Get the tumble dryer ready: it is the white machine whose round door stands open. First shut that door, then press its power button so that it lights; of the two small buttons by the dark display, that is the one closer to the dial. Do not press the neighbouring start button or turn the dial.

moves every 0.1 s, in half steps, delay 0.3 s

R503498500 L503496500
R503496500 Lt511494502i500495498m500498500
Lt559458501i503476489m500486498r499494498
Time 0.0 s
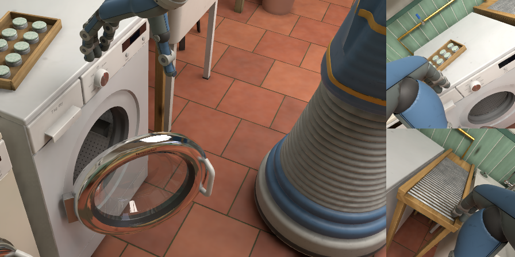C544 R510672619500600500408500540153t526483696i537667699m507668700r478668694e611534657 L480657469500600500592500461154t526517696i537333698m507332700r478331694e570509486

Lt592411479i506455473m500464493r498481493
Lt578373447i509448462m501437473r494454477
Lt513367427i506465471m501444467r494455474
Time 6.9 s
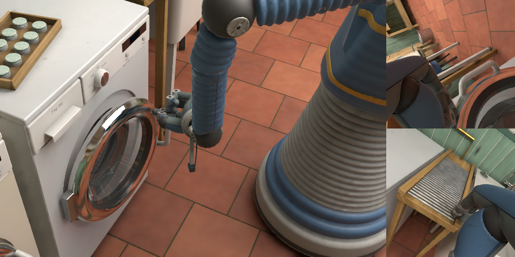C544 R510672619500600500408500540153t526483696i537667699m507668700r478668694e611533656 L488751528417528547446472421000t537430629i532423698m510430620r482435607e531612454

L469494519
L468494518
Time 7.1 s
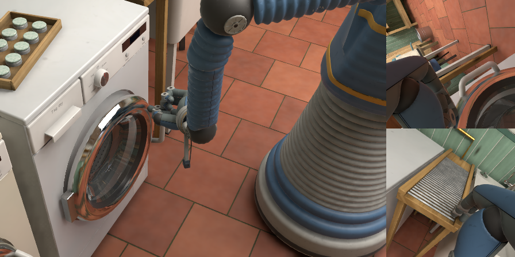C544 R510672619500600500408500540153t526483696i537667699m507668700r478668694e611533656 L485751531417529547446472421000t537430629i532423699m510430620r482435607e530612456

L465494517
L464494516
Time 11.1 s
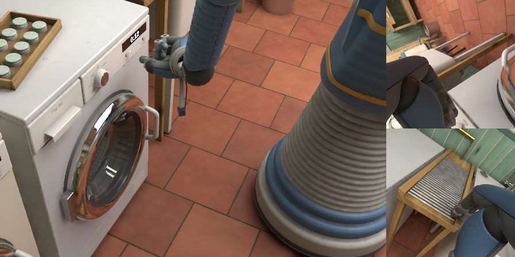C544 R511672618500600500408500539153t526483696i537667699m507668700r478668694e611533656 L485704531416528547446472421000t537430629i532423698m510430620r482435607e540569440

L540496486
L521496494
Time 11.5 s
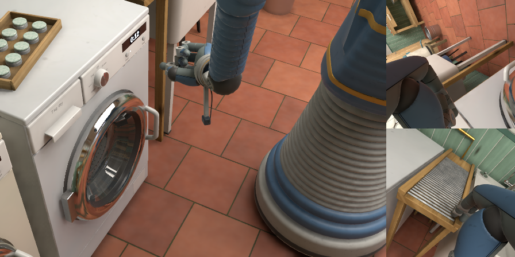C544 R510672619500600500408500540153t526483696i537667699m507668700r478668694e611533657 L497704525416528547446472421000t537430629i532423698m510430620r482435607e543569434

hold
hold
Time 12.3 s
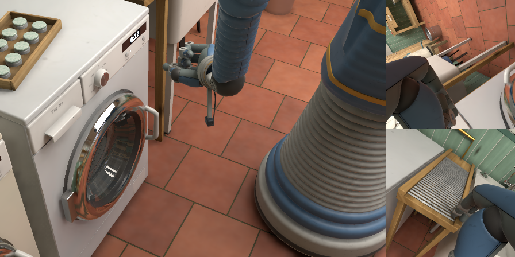C544 R510672619500600500408500539153t526483696i537667699m507668700r478668694e611533656 L498704525417528547446472421000t537430629i532423698m510430620r482435607e543569434

L503496500t500499500i500499500
Lt499498511i499487503m500500508r500501502
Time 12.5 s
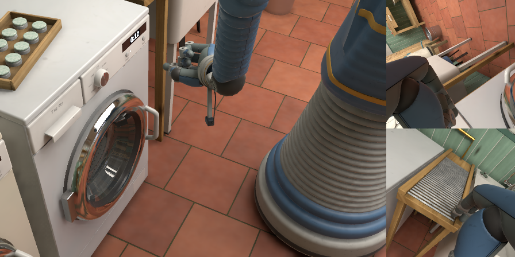C544 R510672619500600500408500540153t526483696i537667699m507668700r478668694e611533656 L498703525417528547446472421000t537430629i532423698m510430620r482435607e543568434

Lt496515549i498455507m498490539r499501525
Lt492554568i500430504m497451569r497478565
Lt491584550i504424497m496412565r496430580
Lt494569517i507450493m497425536r498408556
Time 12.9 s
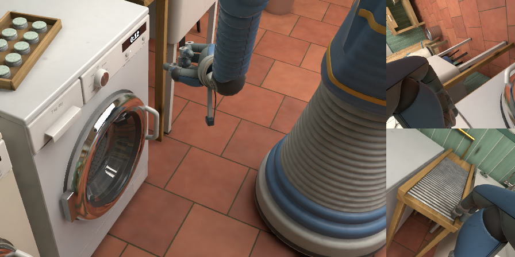C544 R510672619500600500408500540153t526483696i537667699m507668700r478668694e611533656 L499703525417528547446472421000t537429636i531417700m511430626r482436609e543568434

Lt498531499i505478495m501454507r500430519
Lt499511497i503493498m501482499
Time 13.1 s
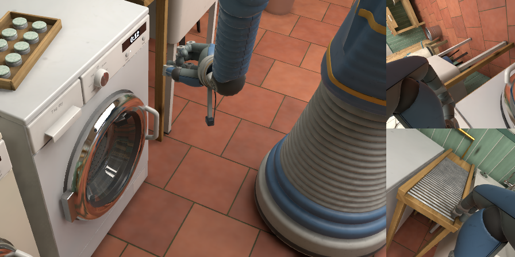C544 R510672619500600500408500540153t526483696i537667699m507668700r478668694e611533656 L498703525417528547446472421053t531463692i531369705m506401681r480427659e543568434

Li501498499r500482497
hold
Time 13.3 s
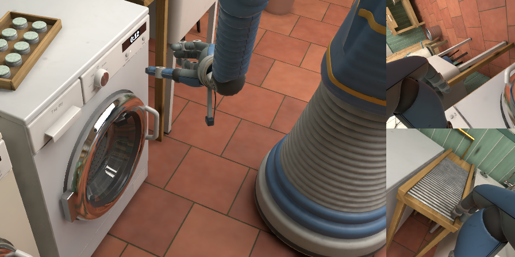C544 R510672619500600500408500540153t526483696i537667699m507668700r478668694e611533656 L499703525417528547446472421145t527511698i536337700m506345701r478357697e543568434

hold
Lm500499500
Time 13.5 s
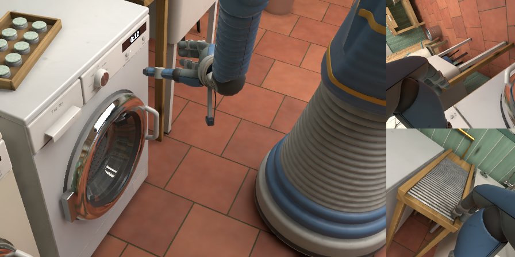C544 R510672619500600500408500540153t526483696i537667699m507668700r478668694e611533656 L499703525417528547446472421154t527515697i537334699m507334700r479341695e543568434

hold
hold
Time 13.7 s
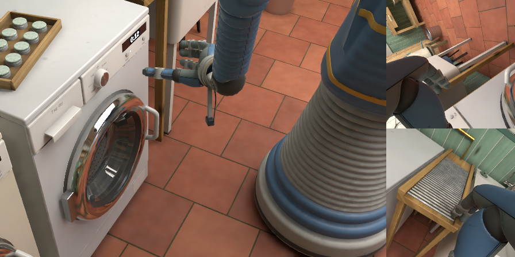C544 R510672619500600500408500540153t526483696i537667699m507668700r478668694e611533656 L499703525417528547446472421154t526518696i537333698m507333699r478332694e543568434

hold
hold
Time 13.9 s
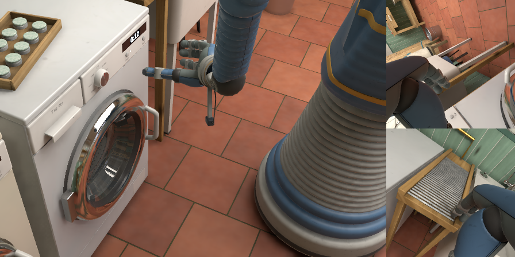C544 R510672619500600500408500540153t526483696i537667699m507668700r478668694e611533656 L498703525417528547446472421154t526518696i537333698m507332699r478331693e543568434

hold
hold
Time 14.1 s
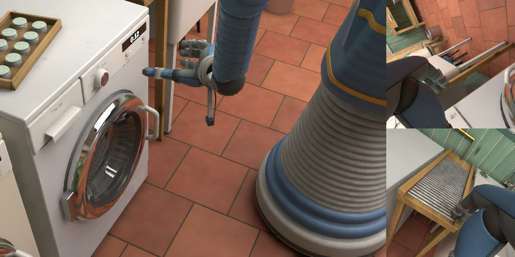C544 R510672619500600500408500540153t526483696i537667699m507668700r478668694e611533656 L498703525417528547446472421154t526518696i537333698m507332699r478331693e543568434

hold
hold
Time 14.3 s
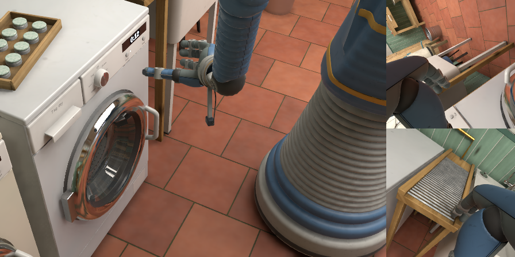C544 R510672619500600500408500540153t526483696i537667699m507668700r478668694e611533656 L499703525417528547446472421154t526518696i537333698m507332699r478331693e543568434

hold
hold
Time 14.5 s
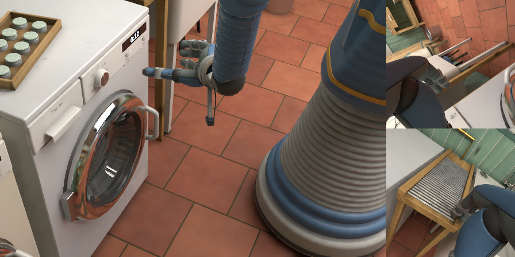C544 R510672619500600500408500540153t526483696i537667699m507668700r478668694e611533656 L499703525417528547446472421154t526518696i537333698m507332699r478331693e543568434

done
